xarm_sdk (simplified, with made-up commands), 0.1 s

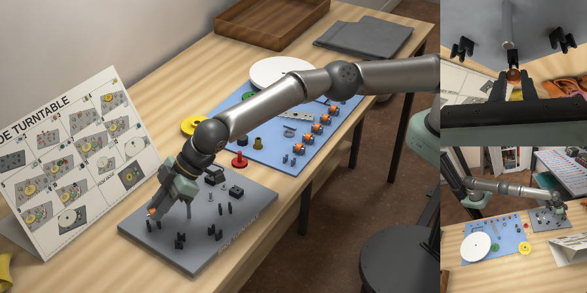R 911 -94 72, 63 -7 -77, 11 99 0, 22. Base. Camera 1254 827 1003, -39 -69 -61, -87 50 -1
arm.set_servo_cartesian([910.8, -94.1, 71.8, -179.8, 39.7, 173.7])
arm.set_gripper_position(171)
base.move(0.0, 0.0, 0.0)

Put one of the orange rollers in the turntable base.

arm.set_servo_cartesian([911.8, -92.4, 69.0, -179.7, 39.7, 173.9])
arm.set_gripper_position(0)
base.move(-0.1, 0.0, 0.0)
